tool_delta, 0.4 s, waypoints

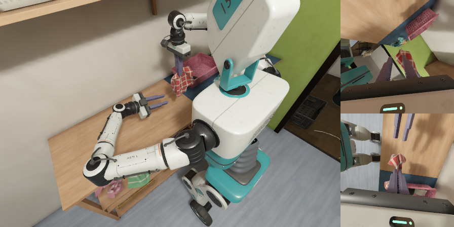R 7 483 715, 0 100 0, -61 0 79, 3. L -91 598 635, 79 28 54, -40 -44 80, 33. Base. Camera 773, -7 75 66, 100 9 0

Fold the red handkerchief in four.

R500500500500500500497 L496503518492494470500 B500500500
